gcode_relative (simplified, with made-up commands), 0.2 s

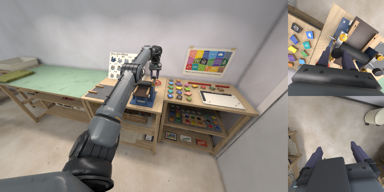R 420 -330 260, 0 0 -100, 0 -100 0, 94. L 350 836 231, 0 0 -100, -100 6 0, 39. Base. Head 83 36. Camera 171 87 601, 10 80 -59, 99 -12 0

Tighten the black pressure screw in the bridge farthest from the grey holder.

T2 G91 G1 X0.2 Y-0.1 Z0.7 A-0.1 B0.0 C24.0 S39.2
